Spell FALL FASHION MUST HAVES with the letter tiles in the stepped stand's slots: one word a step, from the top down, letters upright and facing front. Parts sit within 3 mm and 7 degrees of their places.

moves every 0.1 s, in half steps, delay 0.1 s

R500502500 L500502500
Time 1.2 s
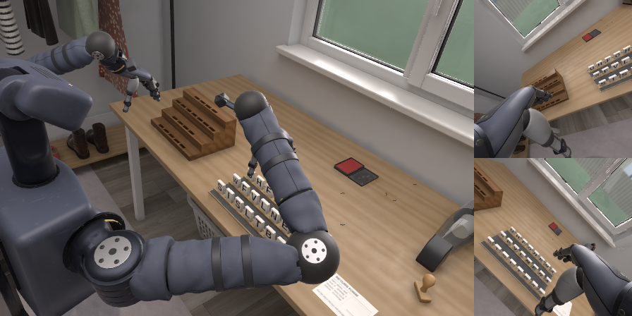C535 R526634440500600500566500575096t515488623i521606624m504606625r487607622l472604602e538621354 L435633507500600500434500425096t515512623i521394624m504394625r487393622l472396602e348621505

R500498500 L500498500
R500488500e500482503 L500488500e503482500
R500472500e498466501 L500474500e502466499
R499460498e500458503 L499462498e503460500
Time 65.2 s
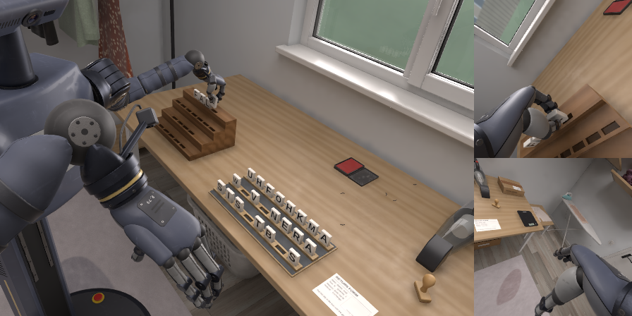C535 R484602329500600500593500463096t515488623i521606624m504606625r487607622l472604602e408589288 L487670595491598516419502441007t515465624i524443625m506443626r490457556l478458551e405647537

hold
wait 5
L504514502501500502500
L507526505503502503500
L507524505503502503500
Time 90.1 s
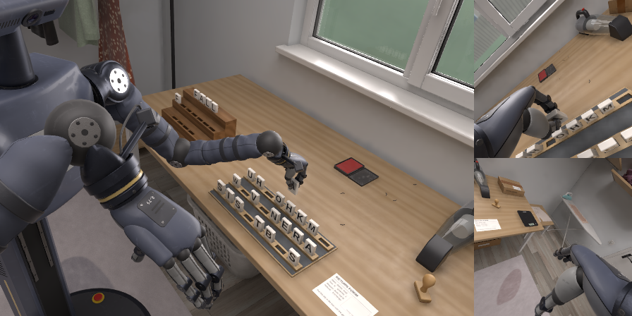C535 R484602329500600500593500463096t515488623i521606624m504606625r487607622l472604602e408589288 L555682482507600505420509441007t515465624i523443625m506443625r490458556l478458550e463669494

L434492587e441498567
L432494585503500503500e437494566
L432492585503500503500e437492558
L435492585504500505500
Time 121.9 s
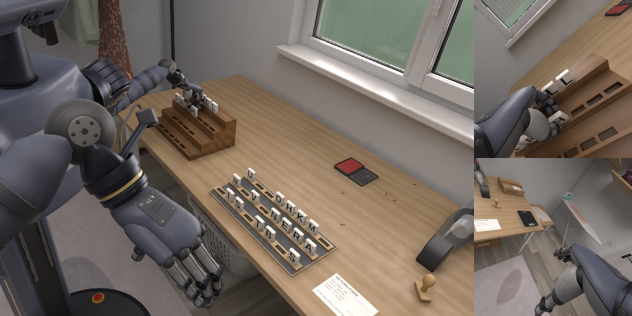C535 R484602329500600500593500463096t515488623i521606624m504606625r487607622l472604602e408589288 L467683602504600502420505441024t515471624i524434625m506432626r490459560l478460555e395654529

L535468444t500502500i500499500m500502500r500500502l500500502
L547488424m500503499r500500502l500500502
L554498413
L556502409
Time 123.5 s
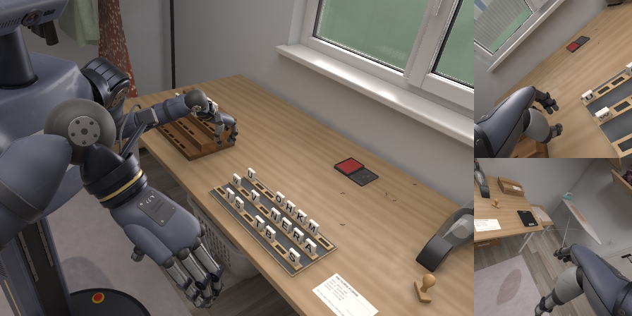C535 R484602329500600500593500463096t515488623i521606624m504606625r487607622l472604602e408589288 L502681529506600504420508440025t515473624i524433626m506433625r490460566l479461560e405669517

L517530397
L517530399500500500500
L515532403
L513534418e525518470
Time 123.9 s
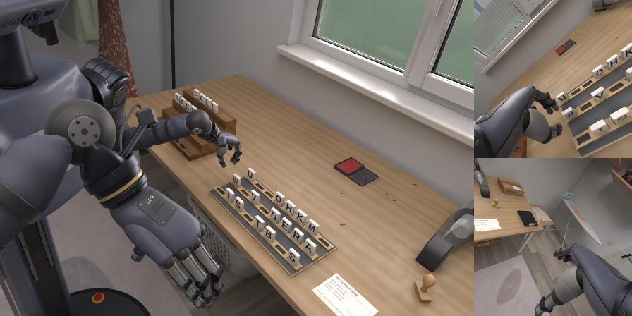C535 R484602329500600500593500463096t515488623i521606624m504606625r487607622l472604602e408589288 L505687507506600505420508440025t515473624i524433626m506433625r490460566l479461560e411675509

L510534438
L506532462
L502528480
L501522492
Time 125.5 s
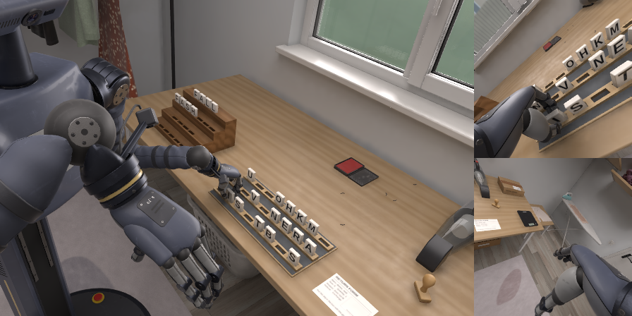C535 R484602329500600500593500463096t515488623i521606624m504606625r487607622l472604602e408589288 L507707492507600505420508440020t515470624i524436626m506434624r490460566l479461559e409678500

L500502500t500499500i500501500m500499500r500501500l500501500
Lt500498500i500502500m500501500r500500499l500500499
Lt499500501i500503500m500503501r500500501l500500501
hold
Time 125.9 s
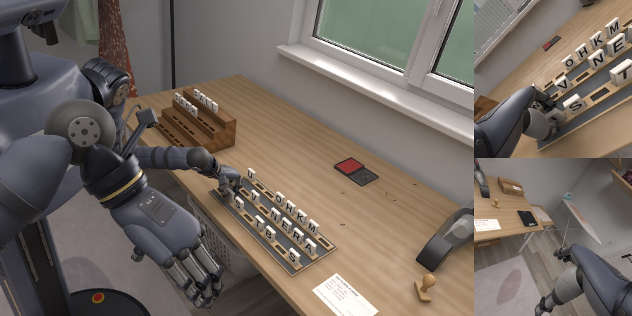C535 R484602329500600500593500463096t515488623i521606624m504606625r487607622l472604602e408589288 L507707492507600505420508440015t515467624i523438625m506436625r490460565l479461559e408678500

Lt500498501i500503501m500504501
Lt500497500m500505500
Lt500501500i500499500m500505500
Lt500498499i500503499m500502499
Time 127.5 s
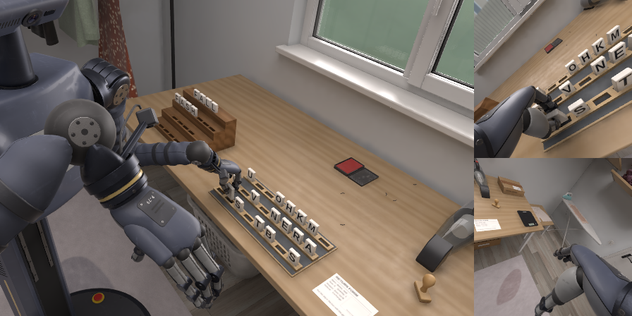C535 R484602329500600500593500463096t515488623i521606624m504606625r487607622l472604602e408589288 L507700492507600505420509440007t515465624i524443626m506442625r490460558l479460553e411678502

L497434531r499499499l500499499
L495442558
L492456583
L490470600501500502500i498508497r500499499e486470550
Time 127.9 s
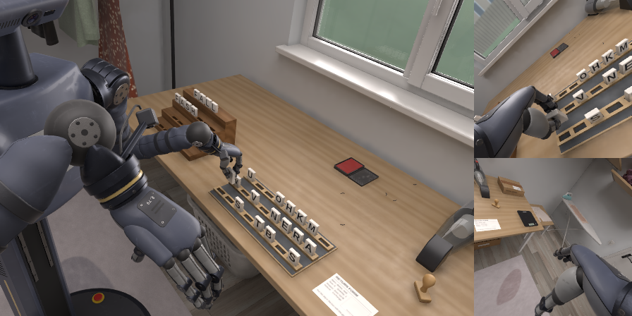C535 R484602329500600500593500463096t515488623i521606624m504606625r487607622l472604602e408589288 L507687498507600505420509440007t515464624i524443626m506442625r490459557l478458551e415677506

L490476606
L488480607503500503500
L490480606504500505500
L490480606505500506500
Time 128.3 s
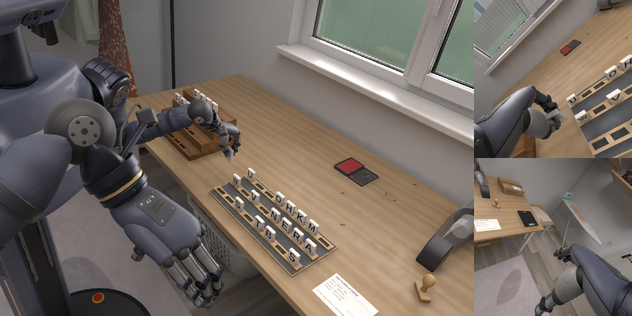C535 R484602329500600500593500463096t515488623i521606624m504606625r487607622l472604602e408589288 L505681521505600506420508441007t515465624i524443626m506442625r490458556l478458551e410671515

L488482607505500506500
L480484606505500506500
L470488603506498508500
L462490600508498507500
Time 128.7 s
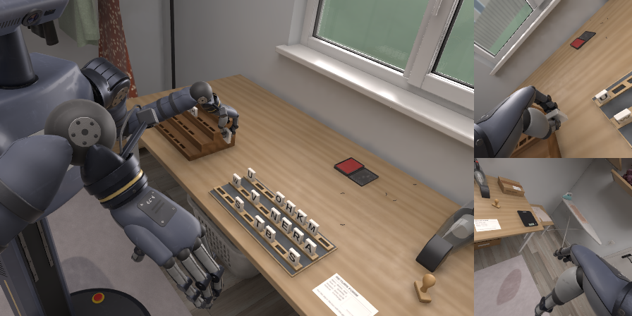C535 R484602329500600500593500463096t515488623i521606624m504606625r487607622l472604602e408589288 L502676544500600509419505441007t515465624i524443626m506442625r490458556l478458551e409665522

L454494596508500507500e470472524
L446496592506500508500
L440498592505500506500
L438502588507500505500
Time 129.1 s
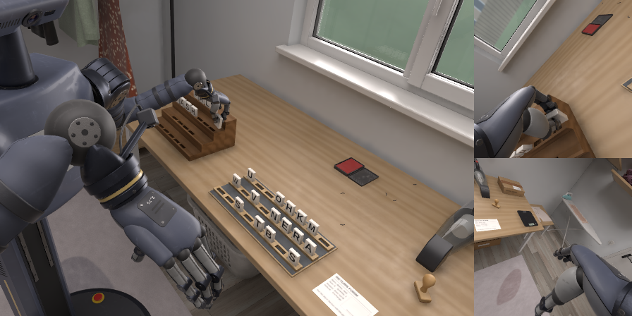C535 R484602329500600500593500463096t515488623i521606624m504606625r487607622l472604602e408589288 L492674565495599513419504441007t515465624i524443626m506442625r490458556l478458551e403660527

L436504587
L440504579504498505500i498508497m500505498r500499500
L448508567
L462514548
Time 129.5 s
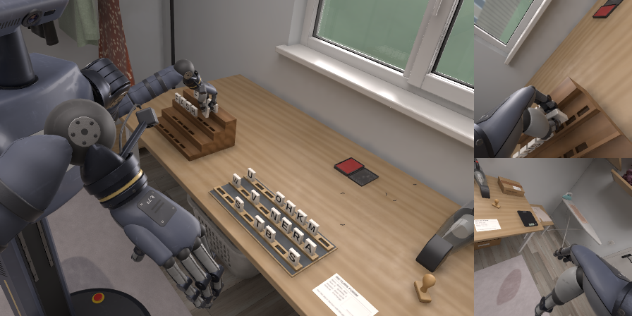C535 R484602329500600500593500463096t515488623i521606624m504606625r487607622l472604602e408589288 L479674584492598516419503441007t515464624i524443625m506442625r490458556l478458551e397656528

L477522529
L488522514
L497518505
L500512500
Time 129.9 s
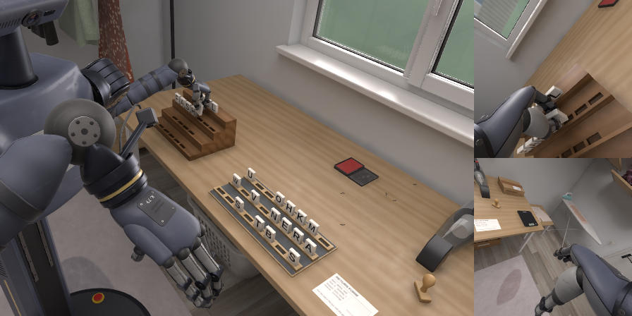C535 R484602329500600500593500463096t515488623i521606624m504606625r487607622l472604602e408589288 L473678591491598516420503441007t515464624i524443625m506442625r490457556l478458551e395656527

hold
hold
L500502500
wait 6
L501514502500496497500
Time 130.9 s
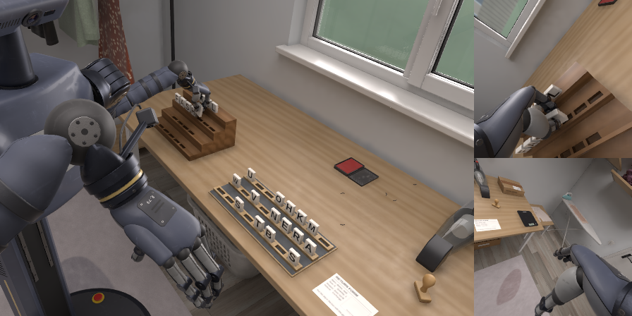C535 R484602329500600500593500463096t515488623i521606624m504606625r487607622l472604602e408589288 L473679592491598517420503440007t515464624i524443625m506442625r490457556l478458551e395656527

L504526505499492493500
L505526503
L505518503500498497500
L503512503
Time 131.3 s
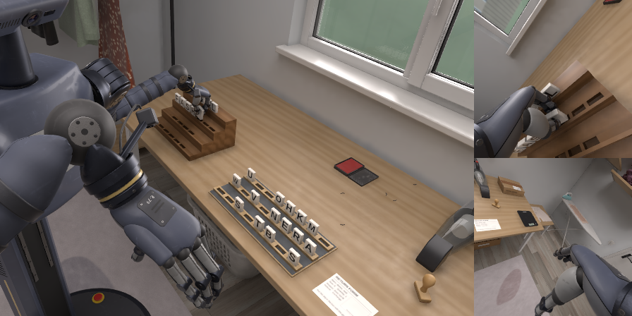C535 R484602329500600500593500463096t515488623i521606624m504606625r487607622l472604602e408589288 L474683592494599516422505438007t515464624i524443625m506442625r490457556l478458551e395659525

L501512502
L502510499
L502508499
L500510500497500497500
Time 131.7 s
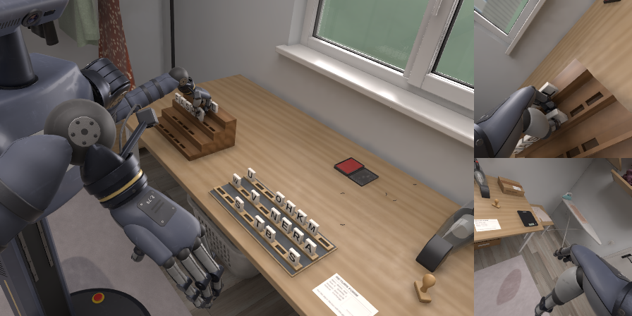C535 R484602329500600500593500463096t515488623i521606624m504606625r487607622l472604602e408589288 L474685592494599516422505437007t515464624i524443625m506442625r490457556l478458551e396659524

L497512503493500495500
L495512507487500490500
L493514508480500485500
L493514508482500487500
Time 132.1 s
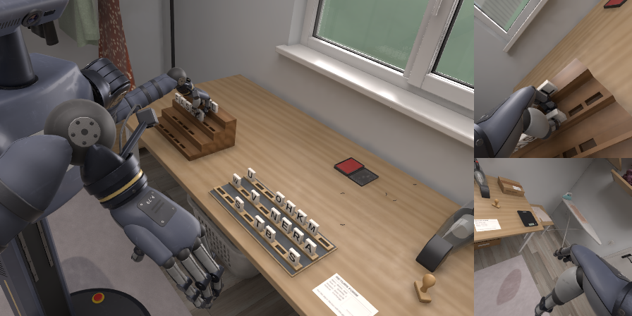C535 R484602329500600500593500463096t515488623i521606624m504606625r487607622l472604602e408589288 L474687593499600509422505437007t515464624i524443625m506442625r490457556l478458551e396660524

L495512507488500492500
hold
L500506500499500498500
hold
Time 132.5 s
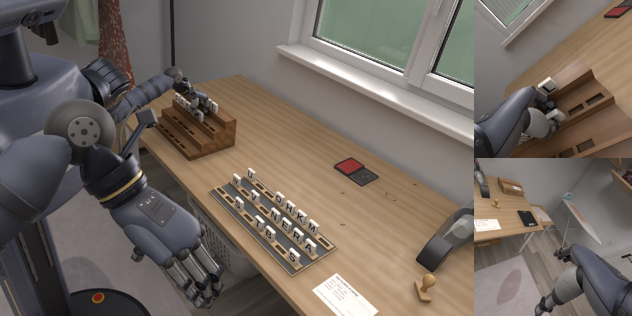C535 R484602329500600500593500463096t515488623i521606624m504606625r487607622l472604602e408589288 L473689594505600501423505437007t515464624i524443625m506442625r490457556l478458551e397660524

hold
Lt502490497i499507498m500503499
Lt501496499i500502499m500501499
Lt500501500i500499500m500499500
Lt500502500i500498500m500498500
Lt500503500i500497500m500497500
Lt500504500i500496500m500496500
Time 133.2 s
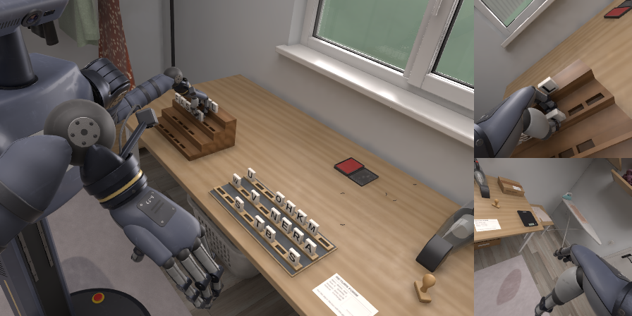C535 R484602329500600500593500463096t515488623i521606624m504606625r487607622l472604602e408589288 L473689594505600501423505437011t514466624i524441626m506440625r490457556l478458551e397660524

Lm500495500
hold
L501502502m500495501
Lm500495501
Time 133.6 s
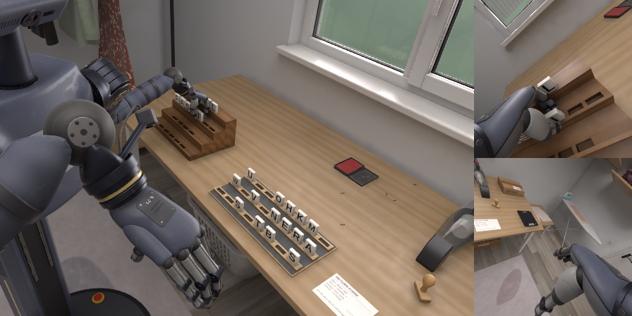C535 R484602329500600500593500463096t515488623i521606624m504606625r487607622l472604602e408589288 L473689593505600501423505437017t514470624i524438626m506439624r490457556l478458551e397660524

L501500502t500502500i500497500m500492502r500501502l500501501
L501486502t501502500r500503503l501502503
L503466503m500492501r500502506l500501503
L506448498r500501505l501501505
L510440484m500497500r500501504
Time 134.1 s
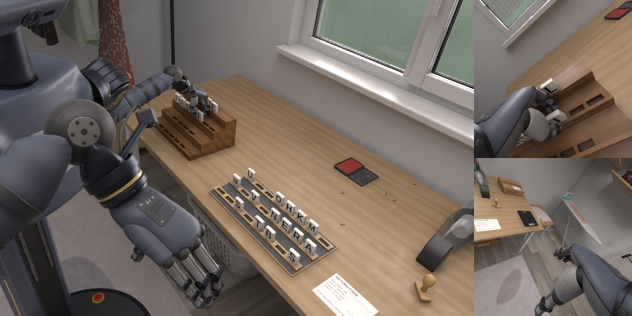C535 R484602329500600500593500463096t515488623i521606624m504606625r487607622l472604602e408589288 L473686594505600501423505437024t515472624i524435626m506432626r490460560l478460554e396659525

L526450459m500499500r500501503l500501504
L540470435t500501500i500499500m500502500r500500502l500500502
L549488417m500503500r500500502l500500502
L554498408m500503500
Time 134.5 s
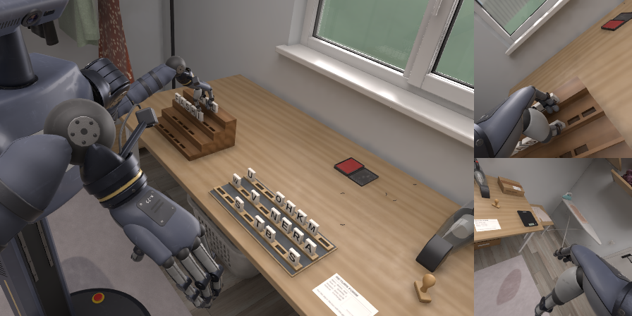C535 R484602329500600500593500463096t515488623i521606624m504606625r487607622l472604602e408589288 L478675585505600501423505437025t515472624i524434626m506430626r490460564l478461558e397658526

L558502403500502500500r500500501
L558504403
L560506406500502500500
L563508409502502499500
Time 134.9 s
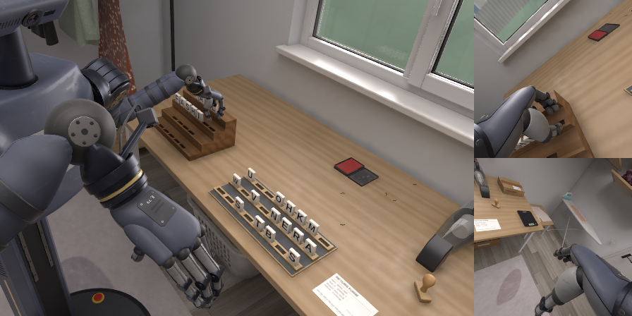C535 R484602329500600500593500463096t515488623i521606624m504606625r487607622l472604602e408589288 L490675565505600502422505437025t515473624i524434626m506433626r490460566l479461559e400662523

L566512409e542508502
L567516411500502500500
L569520414
L571522415502502499500
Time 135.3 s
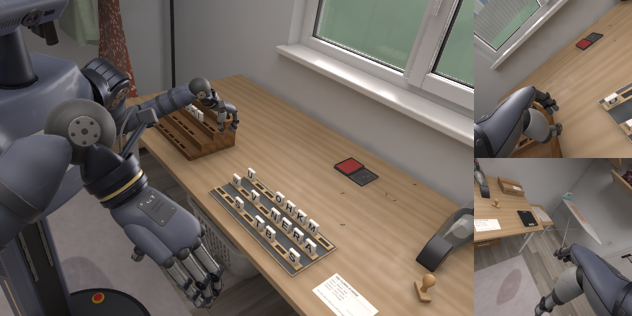C535 R484602329500600500593500463096t515488623i521606624m504606625r487607622l472604602e408589288 L504677545506600503422506438024t515473624i524434626m506433626r490460566l479461560e409665522

L572524417
L572524417502502499500
L572524417
L573524418500504500500
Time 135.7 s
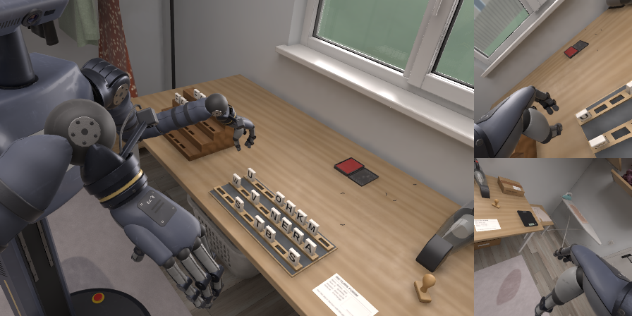C535 R484602329500600500593500463096t515488623i521606624m504606625r487607622l472604602e408589288 L519681526506600504421507439025t515473624i524434626m506433626r490460566l479461560e423668520

L573524418e578504476
L572526417
L572526417502500499500
L569526419
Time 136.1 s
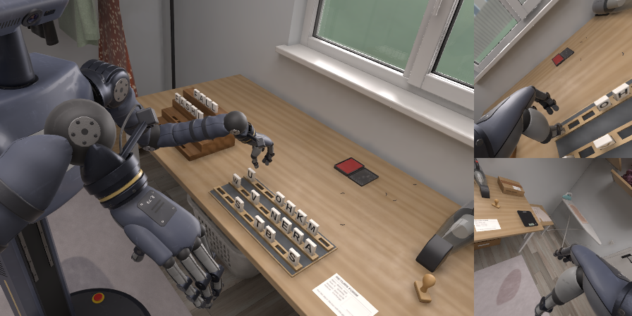C535 R484602329500600500593500463096t515488623i521606624m504606625r487607622l472604602e408589288 L535686509506600504420507440025t515473624i524434626m506433626r490460566l479461560e440670513

L562526430
L550528444499502498500
L531530465
L513530482
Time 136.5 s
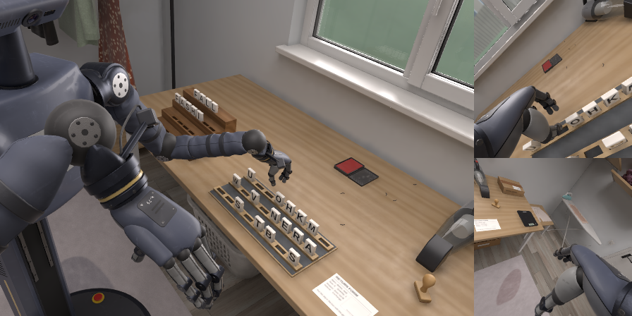C535 R484602329500600500593500463096t515488623i521606624m504606625r487607622l472604602e408589288 L548692493506600505420508441025t515473624i524434626m506433626r490460566l479461560e453671502

L505524493
L502516499
hold
hold
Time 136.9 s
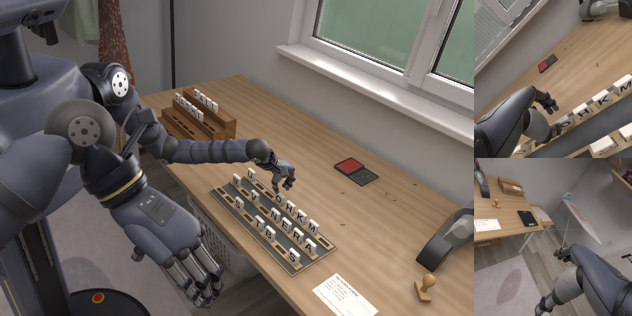C535 R484602329500600500593500463096t515488623i521606624m504606625r487607622l472604602e408589288 L550696491506600505420508441025t515473624i524434626m506433626r490460566l479461560e453672500

L500502500
hold
L500506500
L500518500
L500532500
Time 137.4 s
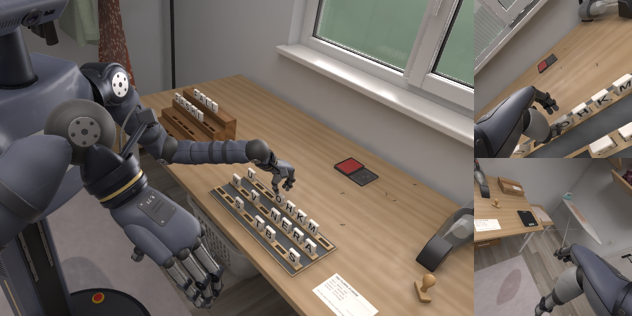C535 R484602329500600500593500463096t515488623i521606624m504606625r487607622l472604602e408589288 L551697491507600505420508441025t515473624i524434626m506433626r490460566l479461560e453672500

L500542500
L498544501t500497500i500503500m500503500
L498536501t500496499i500503499m500503499
L500522500t500498500i500502500m500502500
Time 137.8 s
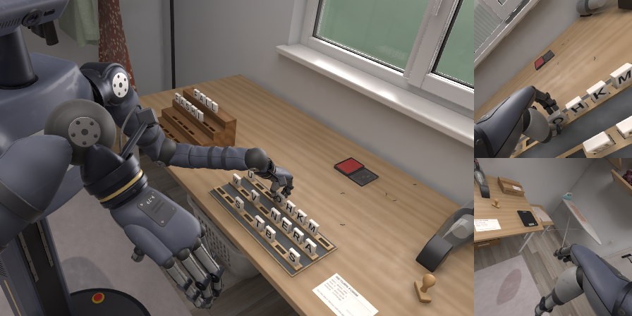C535 R484602329500600500593500463096t515488623i521606624m504606625r487607622l472604602e408589288 L550706491506600505420508441022t515471624i524435626m506435626r490460566l479461560e451674499

L500512500t500497499i500503499m500502499
Lt500500501i500500501m500501500
Li500499500
Lt500499500i500503500m500503500
Lt500495500i500506500m500504500
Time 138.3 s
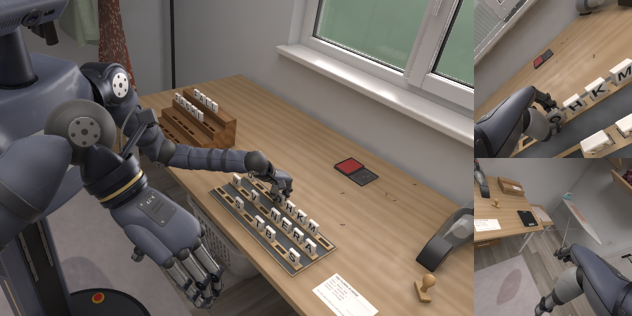C535 R484602329500600500593500463096t515488623i521606624m504606625r487607622l472604602e408589288 L550708491506600505420508441018t515470624i524437626m506437625r490460566l479461560e450674498

Lt500495500i500505500m500504500
Lt500496500i500505500m500504500
Lt500501500i500503500m500504500
Lt500497499i499502499m500501500
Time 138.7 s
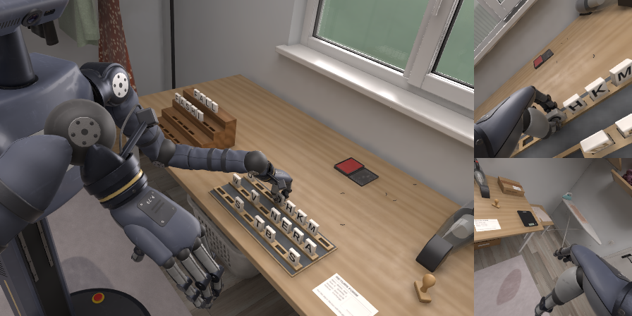C535 R484602329500600500593500463096t515488623i521606624m504606625r487607622l472604602e408589288 L550707491506600505420508441010t515466625i524441626m506441625r490460566l479461560e450674498

Lt501491497i499504498m500502498r500499499l500500499
Lt501485496i499505498m500503498r500500497l501500497
Lt502484495i499507498m500505497
L500498500t502486496r500500497
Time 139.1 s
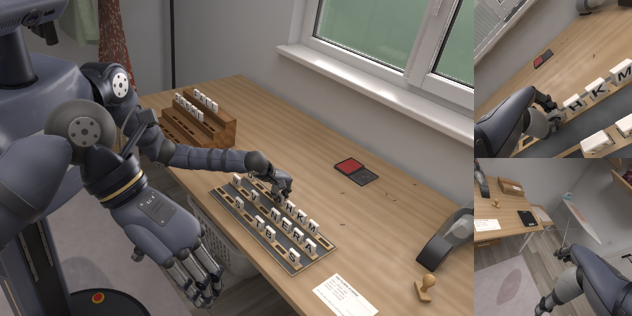C535 R484602329500600500593500463096t515488623i521606624m504606625r487607622l472604602e408589288 L550708491506600505420508441008t515465624i524443625m506441625r490460565l479461558e450674498

L500492500i498508497m499506497r500500497l500500498
L500488500r500500497l500500498e506494508
L500486500r500500497l500500498e508494509
L500480500m500506498r500500497l500499498e508494507
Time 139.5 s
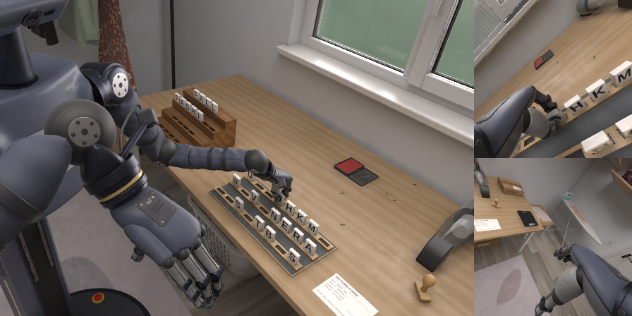C535 R484602329500600500593500463096t515488623i521606624m504606625r487607622l472604602e408589288 L550706491506600505420508441007t515464624i524443625m506441624r490460561l479461555e451674499

L500472500
L500458500r500499498l500499498
L498444501
L488436514
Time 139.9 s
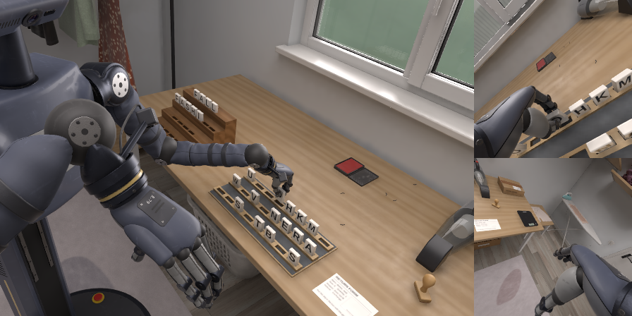C535 R484602329500600500593500463096t515488623i521606624m504606625r487607622l472604602e408589288 L550699491507600505420508441007t515465624i524443625m506442625r491460558l479460553e452673500

L477440532r499499499l500499499
L458452554
L444466571
L436478580t501486495r500499499l500500499
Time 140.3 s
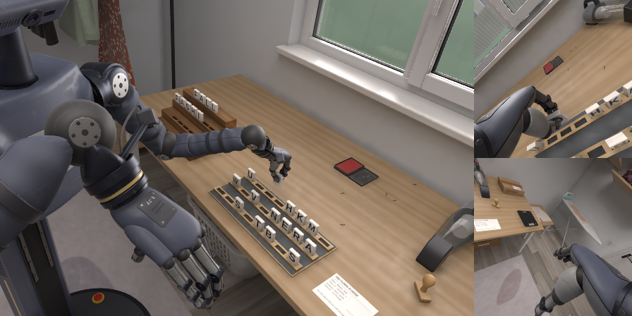C535 R484602329500600500593500463096t515488623i521606624m504606625r487607622l472604602e408589288 L545686497507600505420508441007t515465624i524443625m506442625r490459557l478458552e451671506

L434484581501500502500e438486554
L434486581504500505500e439482552
L437486581
L437486581504498505500
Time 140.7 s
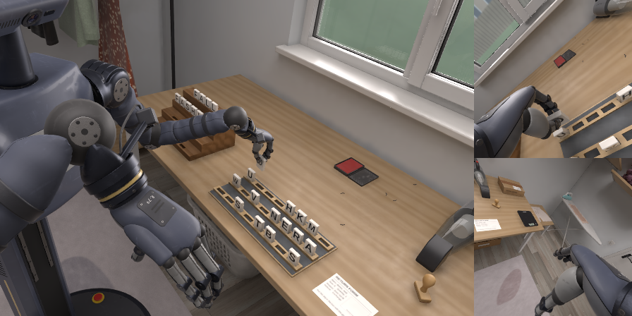C535 R484602329500600500593500463096t515488623i521606624m504606625r487607622l472604602e408589288 L531682515506600506420508441007t514464624i524443625m506442625r490458556l478458551e437668517

L434486581505498506500
L434486581505500509500
L434488581505500509500
L437488581506500508500
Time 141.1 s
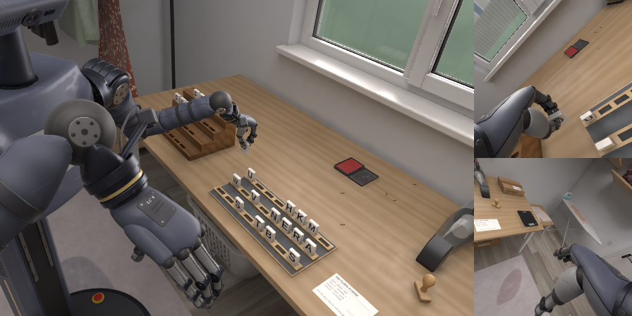C535 R484602329500600500593500463096t515488623i521606624m504606625r487607622l472604602e408589288 L517678533501600509420506441007t514464624i524443625m506442625r490458556l478458551e423666523

L437488581506500508500
L435490582505498506500e451480516
L435494582505498506500
L437496584505500506500
